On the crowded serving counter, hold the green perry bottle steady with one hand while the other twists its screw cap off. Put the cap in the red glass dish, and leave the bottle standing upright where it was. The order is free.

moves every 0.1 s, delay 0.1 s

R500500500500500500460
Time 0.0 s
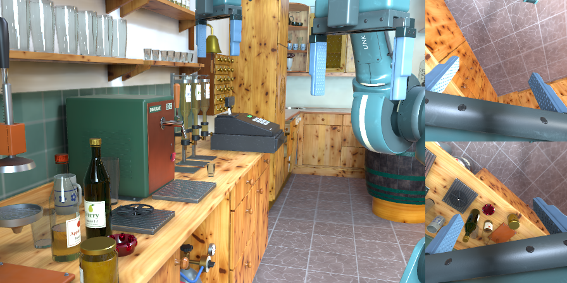C509 R505491490501600500560500420110e567453452 L550509389500600500561499420110e617466359

R498501500500500500460 L499503501502499500500
R494504501500501501460 L497507504504497500500
R487507501499503502460 L493512507508493500500
R482509501498504503467 L490518511513489500500
R477512502498505504500 L487525515518486499500
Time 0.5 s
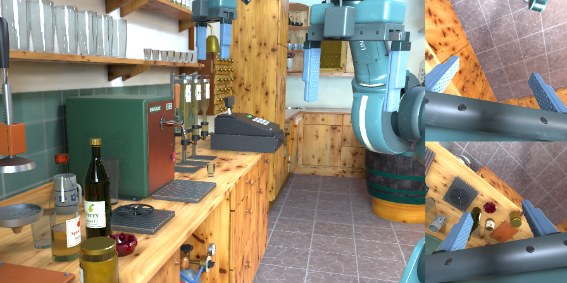C509 R501494490499600499558500419073e565454452 L548512391500600509566507426110e616468358

R472515502498506505500 L483530518522484499500
R468518503498507506500 L480533520523482500500
R466519503498507506500e482508508 L479536521523482500500e493526480
R466518504498507506500e481508509 L479536521523482500500e493528481
R465518504498507506500e480510508 L478536521523482500500e493532481
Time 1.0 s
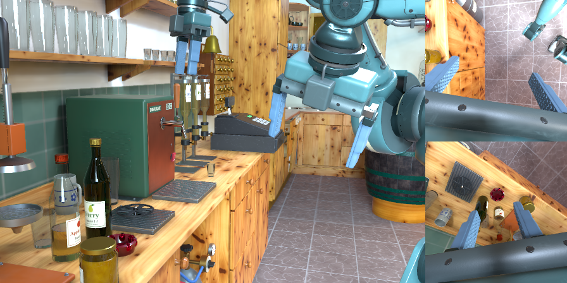C509 R485502491489599496548502412054e556458455 L538530401492588547586530458110e612481347

R465519503498507506500e480511508 L478534520524482500500e494535482
R466519503498507506500 L479531519524482500500
R466518504498507506500 L479528517523481500500
R466518504498507506500 L478525516523481500500
R466519503498507506500 L478523517523482500500
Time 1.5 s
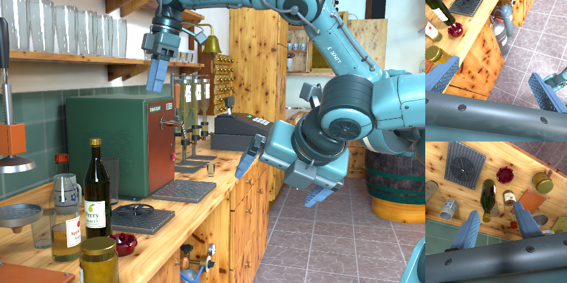C509 R467511493479598495537503407054e545464460 L528545411473564572592538500110e608500338

R466520503498507506500 L479521516523482500500
R467520503497507506500 L479519515523482500500
R468521503497507506500 L479517514523482500500
R470520503498507506500 L479515514523482500500
R473519502498507506500 L478513514523482500500
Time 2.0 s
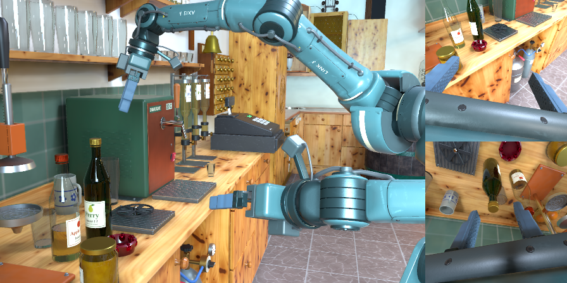C509 R449523495468595494523502403054e534474464 L516556420447530579584527546110e607526336

R478517501498506505500 L479512514522483500500
R482517502498505505500 L480510513519484499500
R486514501499504504500 L484508511514488499500
R491511500499503503500 L488505508509492500500
R495506499 L493503504505496500500
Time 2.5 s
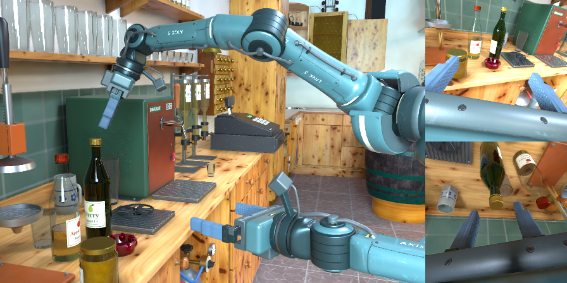C509 R437532496459591495512500401054e528482466 L504562427424502565565502576110e607555348

hold
L500500501
hold
hold
R498503500
R495509500
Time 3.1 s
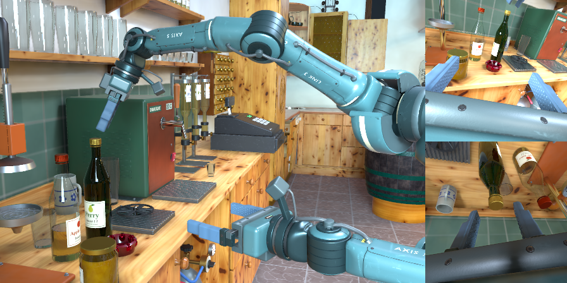C509 R436534495458591495512500401054e528483466 L503563428423500564564500577110e607559351

R492517500
R489522499
R489522499
R491517500
R495510500501501500500e497506504
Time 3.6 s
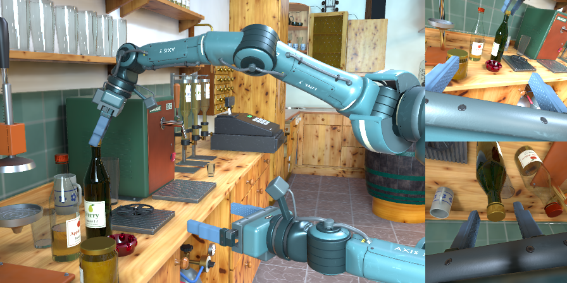C509 R431543495458591495512500401054e524489468 L503563428423501564564500577110e607559351

hold
R500500499500500500500
R500499500500500500460
R500500500500500500460
R500500500500500500460
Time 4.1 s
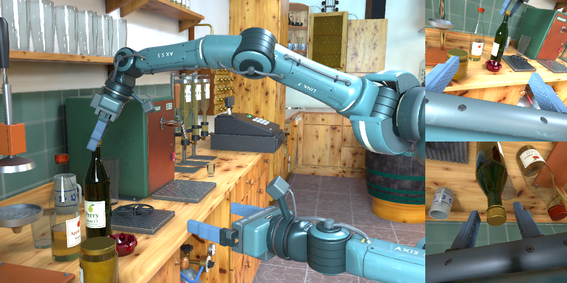C509 R431545495458591496511501401048e523491469 L503563428423500564564500577110e607559351

R500500500500500500460
R500500500500500500465
hold
hold
hold
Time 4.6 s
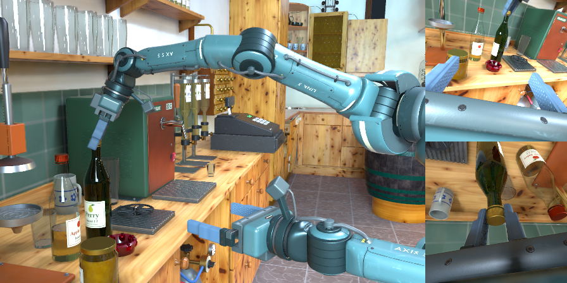C509 R431545495458591496511501401025e523491469 L503563428423500564564500577110e607559351

R500494500
R500487500
R500477499
R502472498
R506473495500499500500
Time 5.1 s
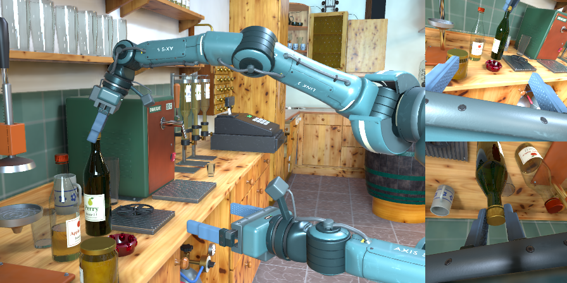C509 R431539495458591496511501401025e524490470 L503563428423501564564500577110e607559351

R509479492500497500500
R513486487500495500500
R518492483500493500500
R524496476500491500500
R529497471500490500500
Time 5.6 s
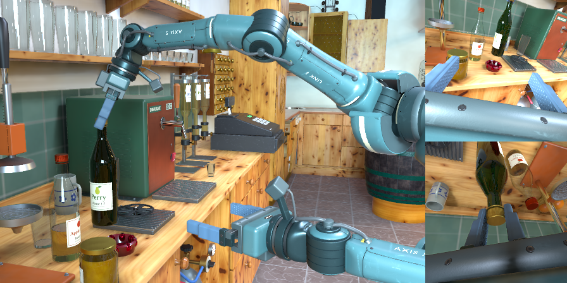C509 R437532488459591492520501402025e529482465 L503563428423501564564500577110e607559351

R535498466500490500500e528474472
R538498463500490500500e532474473
R540498462500490500500e533477474
R540498462500490499500
R539498462500490499500
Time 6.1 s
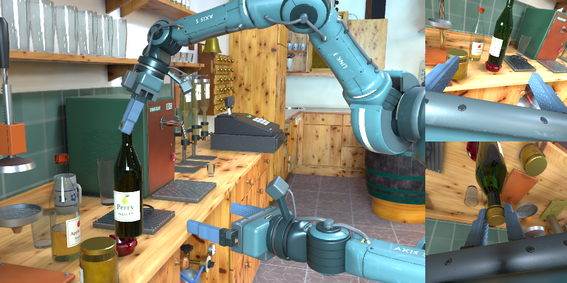C509 R454532471460590485536501407025e545469450 L503563428423500564564500577110e607559351

R539498462500489500500
R539497462500489500500e536488482
R539498462500490499500e536490484
R538498463499490499500e535493485
R537498465499490500500e534495486
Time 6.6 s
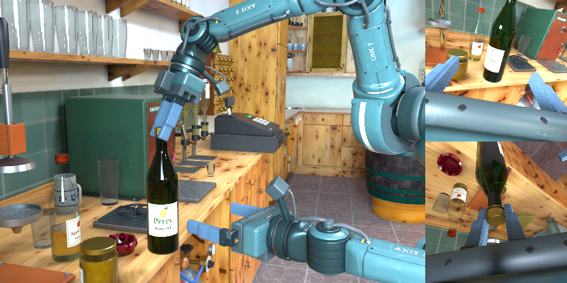C509 R478532448465591477555501417025e564462438 L503563428423500564564500577110e607559351

R532498470500491500500e530494492
R526498475500492500500e524491501
R519498482500494500500e517492504
R513498488500496500500e511494505
R507498494e505496504
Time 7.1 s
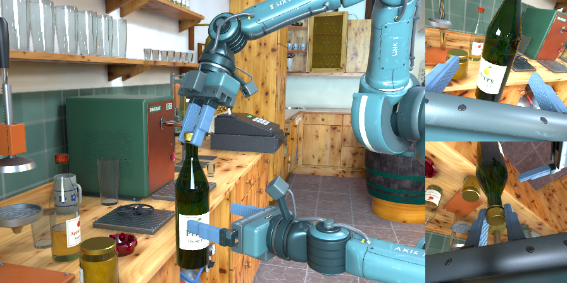C509 R492532435468591472567501426025e579459435 L503563428423500564564500577110e607559351

hold
hold
hold
hold
L496500504500500500479
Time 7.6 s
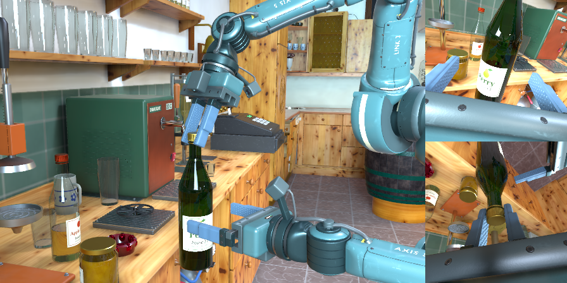C509 R493532434469591472567501426025e580458436 L503563428423501564564500577110e607559351

L492500509
L486500514
L481499517501500501500
L480499519
L481500518
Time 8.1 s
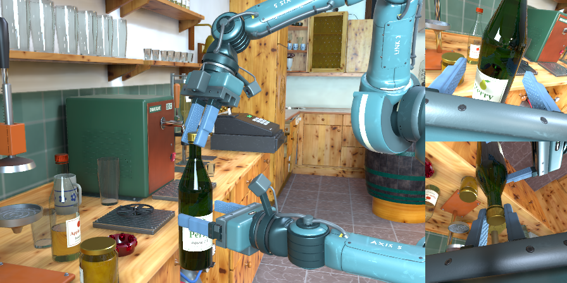C509 R493532434469591472567501426025e580458436 L496563433423500564564500577089e603560360

L485500513
L490500509
hold
L499500501
hold
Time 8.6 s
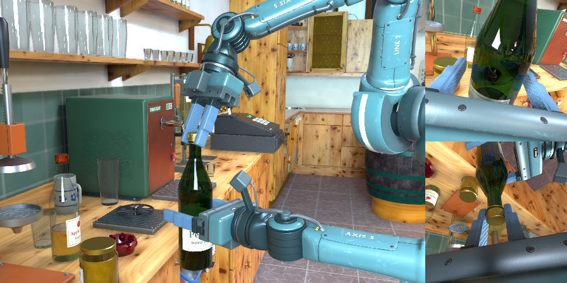C509 R493532434469591472567501426025e580458436 L489563439423499564564500577089e599559371

L501499500500499500460
L501499500500499500460
L500500500500500500460
L500500500500500500460
L501500501500500500460
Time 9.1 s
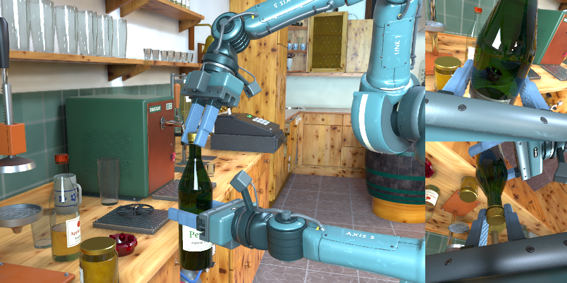C509 R493532434469591472567501426025e580458436 L489563439422499563563500578063e599559371

L501499501500500500490
L500499500500501500490
L500499500500500500490
hold
L501500500500500500500
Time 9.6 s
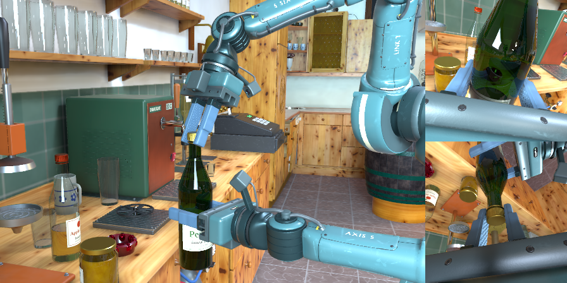C509 R493532434469591472567501426025e580458436 L489563439422499563563500578062e599559371

hold
hold
hold
R500500500500500500515
hold
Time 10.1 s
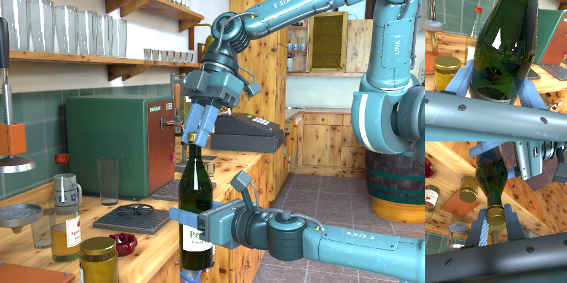C509 R493532434469591472567501426026e580458436 L489563439423500563563500577062e599559371

hold
hold
R501500500
R501499500501501498500
R501498500503503496500e498503497
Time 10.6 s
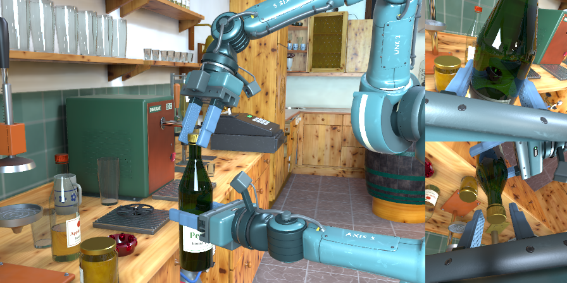C509 R493532434469591472567500426040e580458436 L489563439422500563563500578062e599559371

R501499500505505493500e496502499
R501499501506507491500
R501498502507509489500e490506495
R502497501508509488500
R502497501508509488500
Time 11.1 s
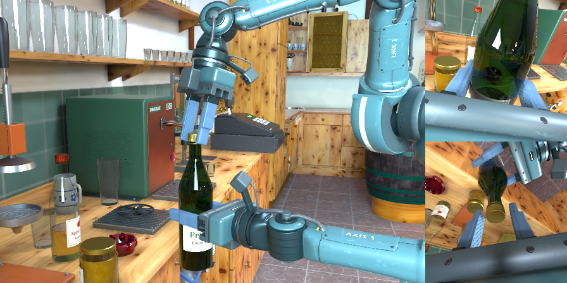C509 R493531434482597486557499418040e577460434 L489563439423499563563500577062e599559371

R502497501507508489500
R501497501506507490500e486507498
R501498501505506492500
R501498500503504495500
R501498500502502498500
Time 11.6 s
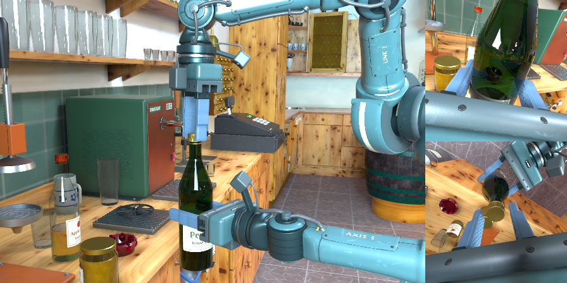C509 R494530435499600499546500411040e570465431 L489563439422500563563500578062e599559371

R501499500
hold
hold
R501500500499499499460
hold
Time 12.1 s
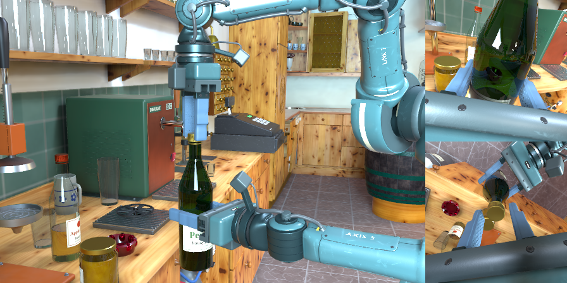C509 R494529435500600500545500411039e569465431 L489563439423500563563500577062e599559371

R501500500
hold
hold
hold
R500500500500493500500
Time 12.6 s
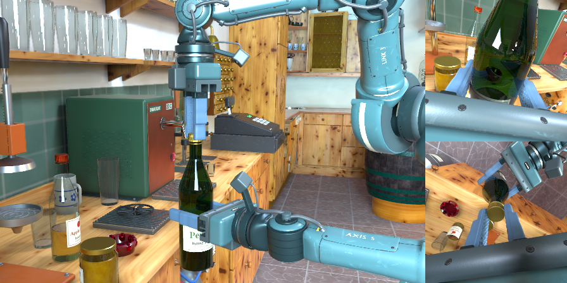C509 R494529435500600499545499411025e569465431 L489563439423499563563500577062e599559371

R501499500500484500500
R501499500500469500500e500492511 L500498501
R501500500500455501500
R500500500500449500500e498488518
R500499500500448500500e497491514
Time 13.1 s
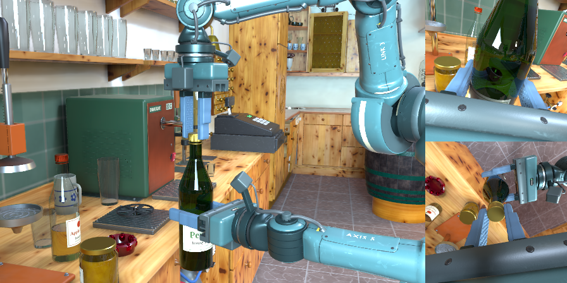C509 R495529435500600500585500447025e569462435 L489563439422499563563500578062e599559371

R500499500499448501500e499495507
R501500500499449501500e500499502
R500500500500449501500e500501499
R500500500500448501500e500501498
R500500499499448501500e500499500
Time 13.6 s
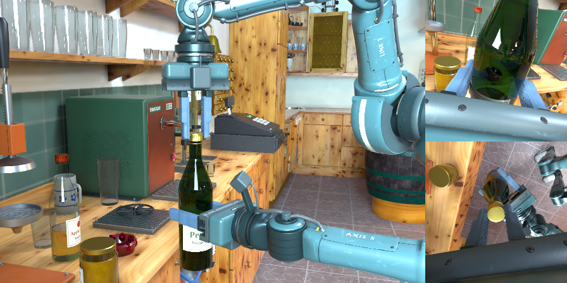C509 R494529435501600500595499531025e568460439 L489563439422499563563500578062e599559371

R500500499499448501500e500499501
R500500500499448501500e501500499
R500500500499448501500e501500499
R500500499499448501500e501499501
R500500499499448501500e501499502
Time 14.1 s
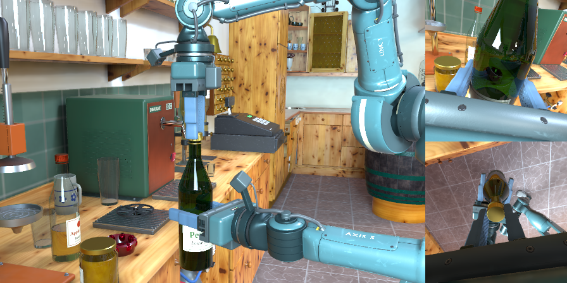C509 R494529435501600500518500598025e568460438 L489563439422500563563500578062e599559371

R500500499499448501500e501500500
R500499499499448501500e501500499
R501499499499449501500e501499501
R501500499498449500500e500499502
R500500500498448500500e500500501
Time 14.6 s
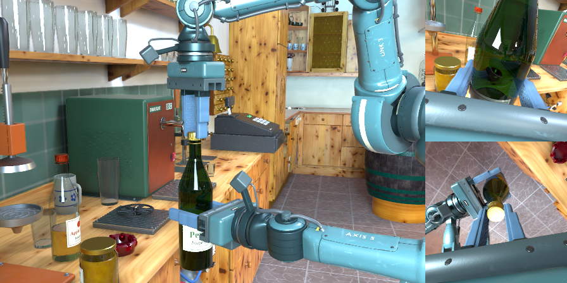C509 R495529435501600501429500571025e568460438 L489563439422499563563500578062e599559371

R500500499499448500500e500500500
R501500499499448500500e500497503
R501500499499448500500e500497503
R501500500499448500500e500499502
R500500499499448500500e499499502
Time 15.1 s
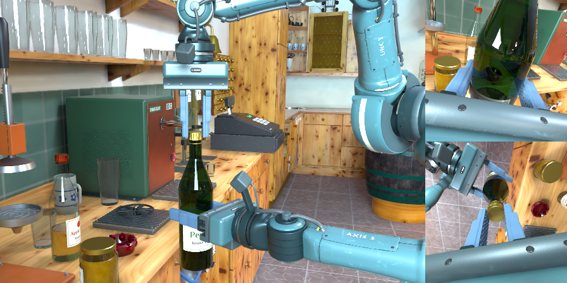C509 R494529435500600501402500481025e568460439 L489563439423499563563499577062e599559371

R500500499499448500500e499499503
R501500499499450500500
R501500500499463500500
R501499500500477500500
R500496500500489500500
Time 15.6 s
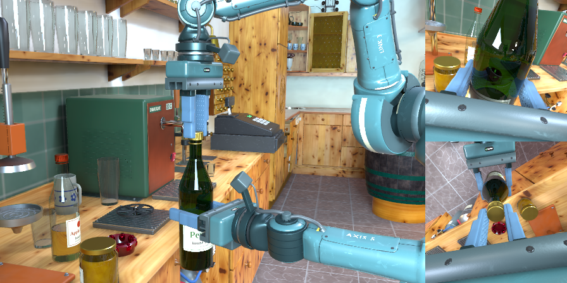C509 R494529435500600500447500415025e568458442 L489563439423499563563499577062e599559371

R500493499
R501494500
R501497500500500500500
hold
hold
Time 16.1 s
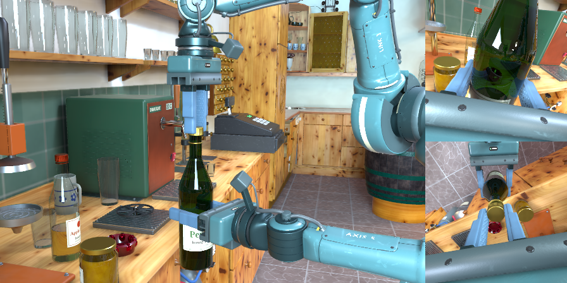C509 R494527435500600500453500412025e568457443 L489563439423499563563499577062e599559371

R500493501e501502495
R498487502e501503492
R493487507e495503498
R487492513
R479496521500502500500
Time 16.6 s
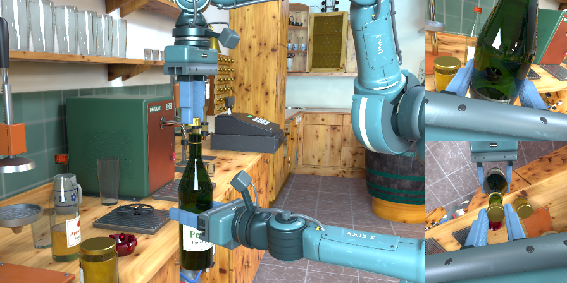C509 R492522437500600500453500412025e567458442 L489563439423499563563500577062e598559371

R474499525500504500500e476509505
R476502524500507500500e476511503
R479505520500510500500
R481508519500512500500
R480512519500514501500
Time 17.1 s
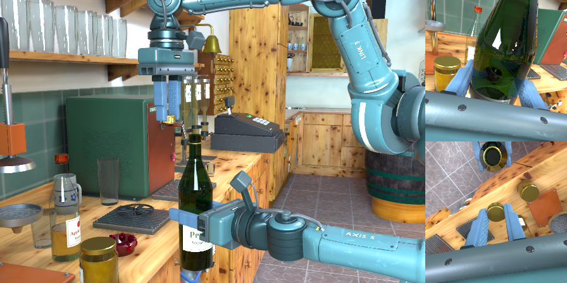C509 R480523449501600499442500419025e556463445 L489563439422500563563500578062e599559371

R480517519500515501500
R480520520500515500500
R480525520500515500500
R480530520500515501500
R480534519500515501500e477524503
